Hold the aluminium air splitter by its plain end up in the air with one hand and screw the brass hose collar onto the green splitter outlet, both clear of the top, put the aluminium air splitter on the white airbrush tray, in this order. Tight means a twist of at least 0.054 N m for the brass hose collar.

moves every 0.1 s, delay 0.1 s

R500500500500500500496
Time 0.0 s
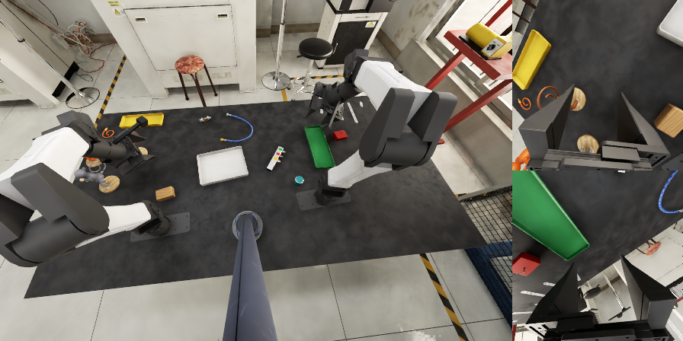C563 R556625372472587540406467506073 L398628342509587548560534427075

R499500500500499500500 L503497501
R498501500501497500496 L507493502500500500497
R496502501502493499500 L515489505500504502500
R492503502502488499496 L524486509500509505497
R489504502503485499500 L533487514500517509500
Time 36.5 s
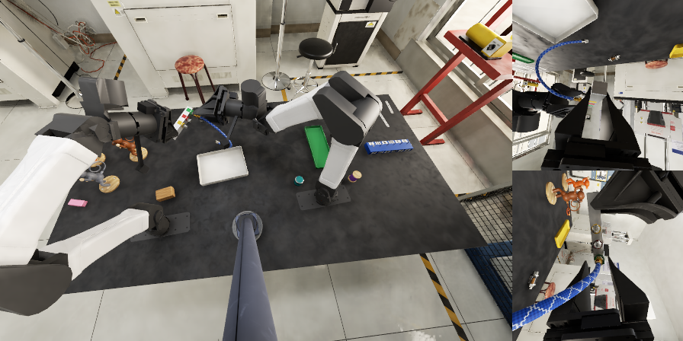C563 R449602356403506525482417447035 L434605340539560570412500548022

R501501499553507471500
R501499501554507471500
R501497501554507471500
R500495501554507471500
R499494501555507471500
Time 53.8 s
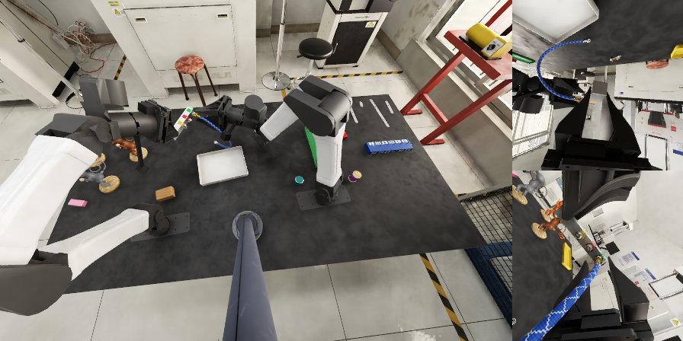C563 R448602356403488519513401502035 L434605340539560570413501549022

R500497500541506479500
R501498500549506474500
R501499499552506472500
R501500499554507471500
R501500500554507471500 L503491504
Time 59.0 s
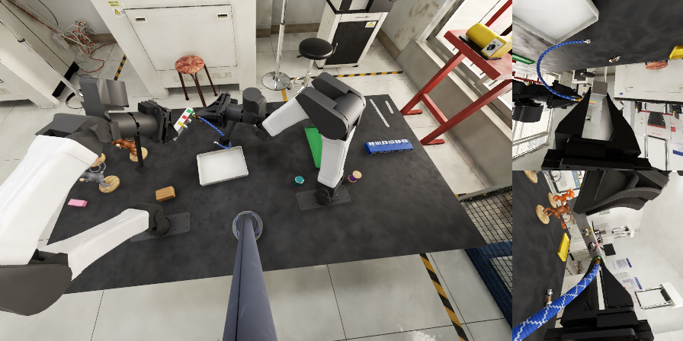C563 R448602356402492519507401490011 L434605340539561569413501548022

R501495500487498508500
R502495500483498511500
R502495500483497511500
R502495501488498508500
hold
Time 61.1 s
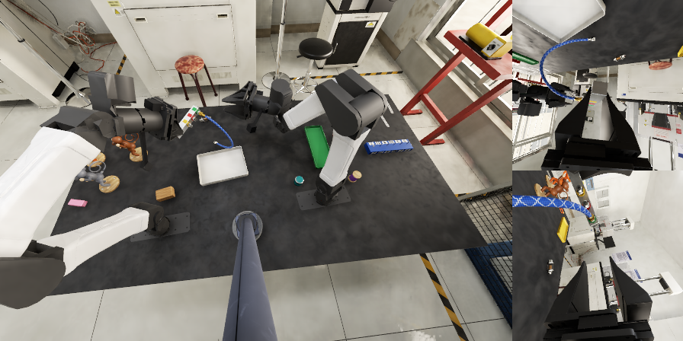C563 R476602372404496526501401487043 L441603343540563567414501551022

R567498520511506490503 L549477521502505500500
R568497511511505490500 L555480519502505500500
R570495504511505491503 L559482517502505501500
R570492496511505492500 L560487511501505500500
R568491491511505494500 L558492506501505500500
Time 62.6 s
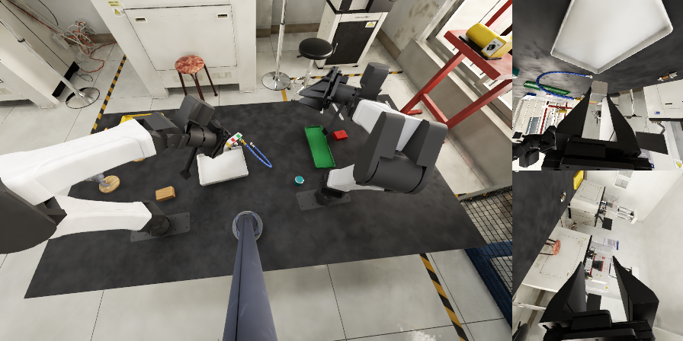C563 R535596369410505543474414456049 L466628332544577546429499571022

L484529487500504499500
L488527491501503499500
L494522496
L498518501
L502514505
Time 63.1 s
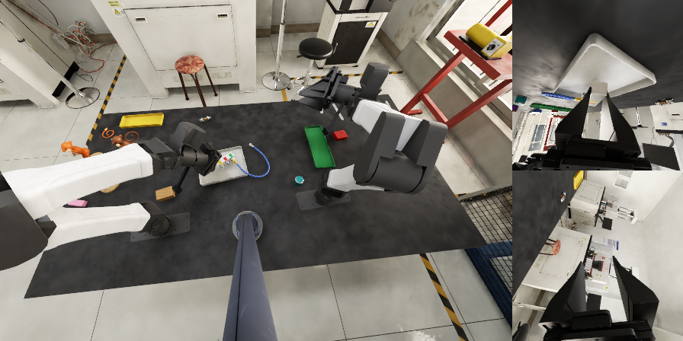C563 R535596369410505543474414456049 L458644325544580541432500574022

L503512506
L503510506503501498500
L502509504
L501507503
L499507501
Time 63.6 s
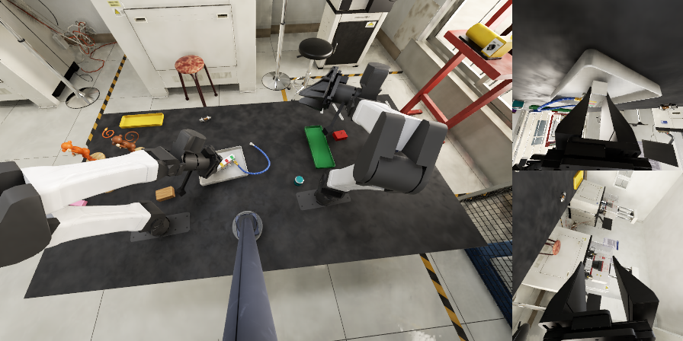C563 R535596369410505543474414456049 L460648327547577544433499574022

hold
hold
hold
hold
hold
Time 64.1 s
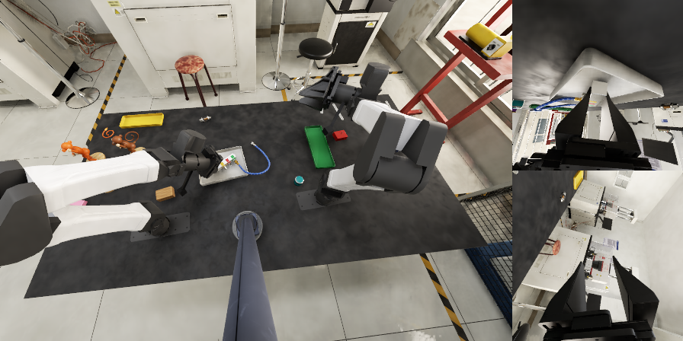C563 R535596369410505543474414456049 L460648327548576544433499574022

hold
hold
hold
hold
hold
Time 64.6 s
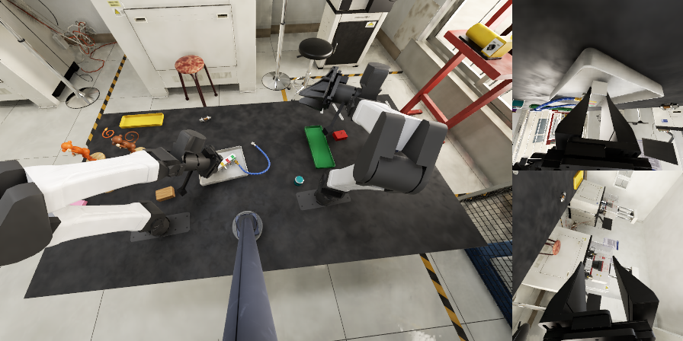C563 R535596369410505543474414456049 L460648327548576544433499574022

L497506498499500502516
hold
L497505498
hold
hold
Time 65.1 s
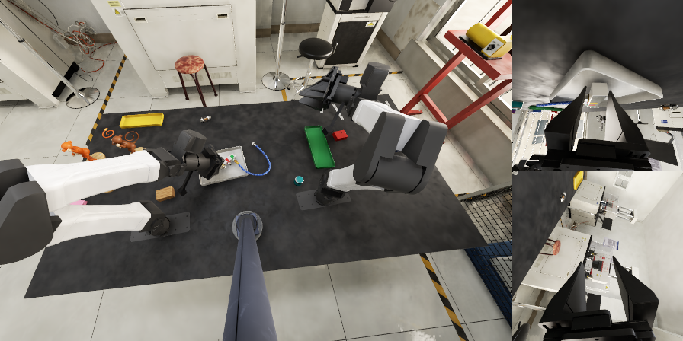C563 R535596369410505543474414456049 L460649327547577544433499574038

L497500498
L497495498499500501504
L497486498
L497475501500500500509
L490467504
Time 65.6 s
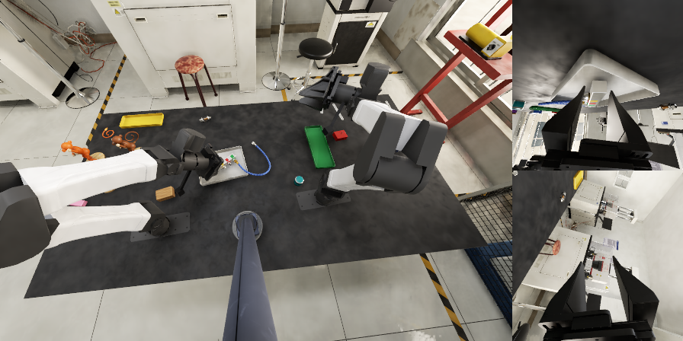C563 R535596369410505543474414456049 L458644326546578542433499574051

L480463505501500500508
L469463505
L462464504500500500500
L460467503
L461469502
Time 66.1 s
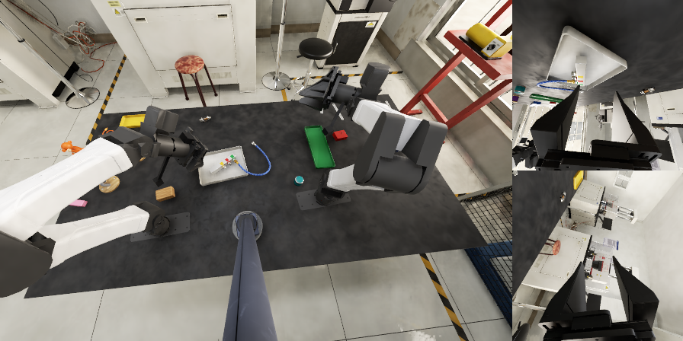C563 R535596369410505543474414456049 L441626329546578543433499574059

L469475501
L479482501
L488489500
hold
hold
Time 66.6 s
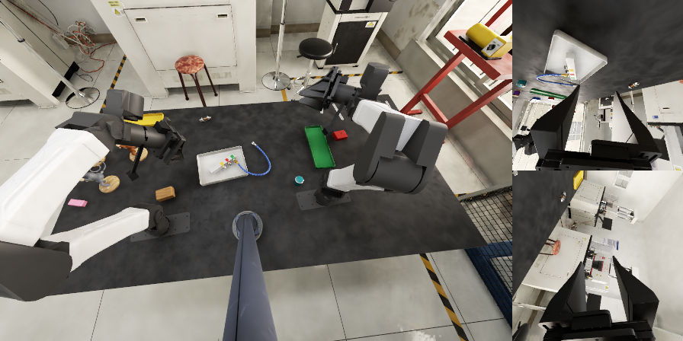C563 R535596369410505543474414456049 L433620330546578543433499574059

hold
hold
hold
hold
hold
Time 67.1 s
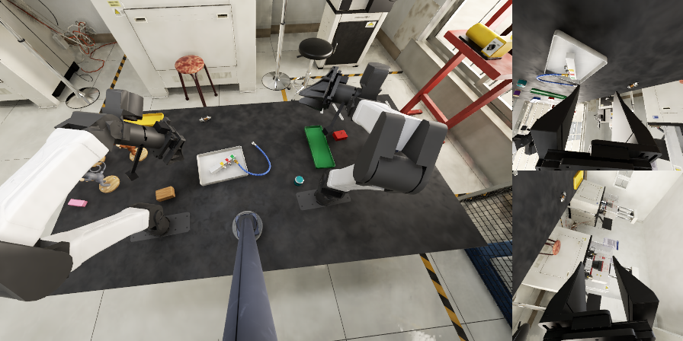C563 R535596369410505543474414456049 L433620330546578543433499574059

hold
hold
hold
hold
hold
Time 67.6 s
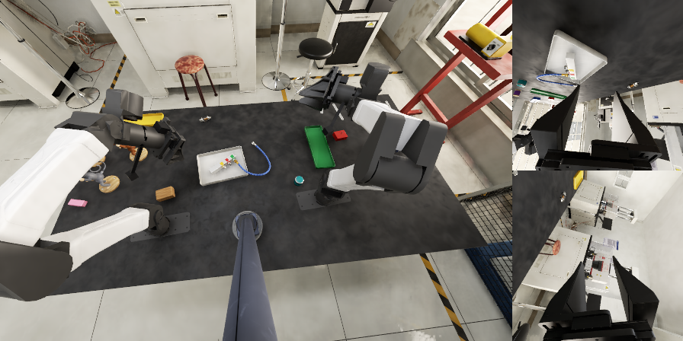C563 R535596369410505543474414456049 L433620330546578543433499574059

done
